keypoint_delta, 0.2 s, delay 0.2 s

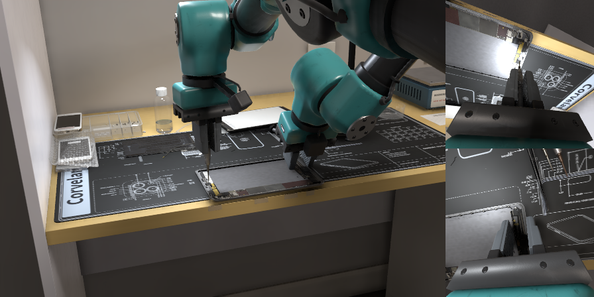R 128 371 890, -12 88 46, 96 0 27, 24. L -37 307 812, 0 100 0, -92 0 -39, 10. Camera 393, -1 37 93, 100 4 0

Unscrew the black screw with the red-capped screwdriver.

R500500500523500506477500494 L500506500509500504490500496
